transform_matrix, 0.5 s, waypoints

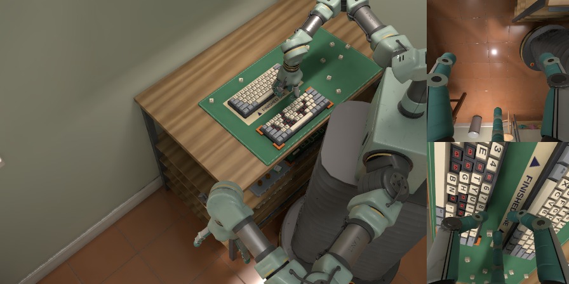R 390 -258 70, 0 0 -100, 78 -63 0, 38, tips 0 -27 147, 23 13 147, -23 13 147. L 402 434 245, 0 0 -100, 0 -100 0, 142, tips 0 82 147, 71 -41 147, -71 -41 147. Base. Camera 257 825 1386, 21 -50 -84, -94 -34 -4
right matrix: 0.625 0.780 -0.003 0.390 0.780 -0.625 0.000 -0.258 -0.002 -0.002 -1.000 0.070; gripper: 0.038; thumb: 0.000 -0.027 0.147; index: 0.023 0.013 0.147; middle: -0.023 0.013 0.147
left matrix: 1.000 0.001 -0.001 0.402 0.001 -1.000 -0.002 0.434 -0.001 0.002 -1.000 0.245; gripper: 0.142; thumb: 0.000 0.082 0.147; index: 0.071 -0.041 0.147; middle: -0.071 -0.041 0.147
base: 0.000 0.000 0.000

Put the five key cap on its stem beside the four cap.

right matrix: 0.908 0.419 -0.005 0.379 0.419 -0.908 -0.002 -0.454 -0.005 0.000 -1.000 0.070; index: 0.024 0.014 0.147; middle: -0.024 0.013 0.147
left matrix: 1.000 0.001 -0.003 0.403 0.001 -1.000 -0.001 0.433 -0.003 0.001 -1.000 0.245
